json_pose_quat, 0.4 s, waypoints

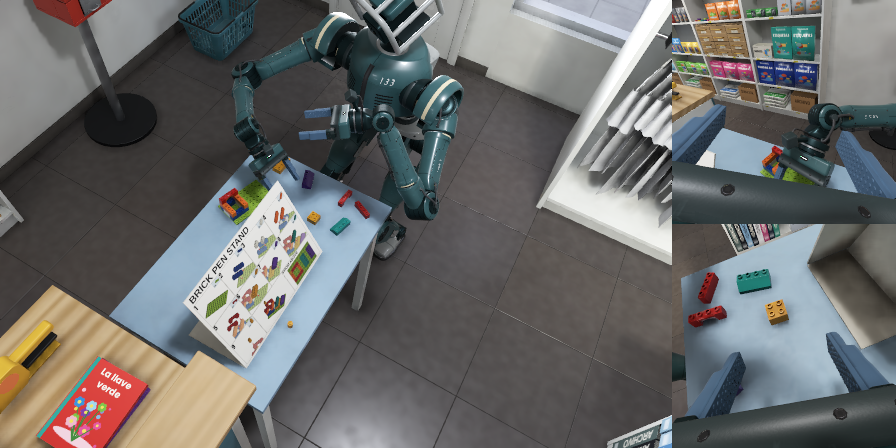R 495 -8 97, -2 75 -66, 100 3 0, 81. L 446 32 363, 63 -75 -20, -77 -56 -31, 110. Base. Camera 1188 724 1447, -43 -33 -84, -66 75 5
{"right": {"position": [0.495, -0.008, 0.097], "rotation": [0.296, -0.635, -0.653, -0.287], "gripper": 0.081}, "left": {"position": [0.446, 0.032, 0.363], "rotation": [0.173, 0.640, -0.436, 0.608], "gripper": 0.110}, "base": [0.000, 0.000, 0.000]}

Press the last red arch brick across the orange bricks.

{"right": {"position": [0.379, 0.099, 0.069], "rotation": [0.323, -0.603, -0.671, -0.287], "gripper": 0.089}}
